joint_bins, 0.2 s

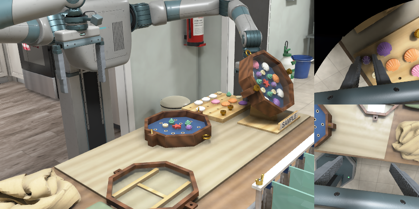R joints 112 69 -93 122 -74 101 -126, 463 -380 266, 0 0 -100, 0 -100 0, 128. L joints 99 51 -118 98 -87 69 -157, 609 358 42, 0 0 -100, -37 -93 0, 30. Torso joints 652. Base. Camera 1359 -962 566, -66 66 -34, 72 69 -5

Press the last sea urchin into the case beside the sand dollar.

128 128 128 128 128 128 128 255 128 128 128 128 127 128 128 59 128 128 128 128
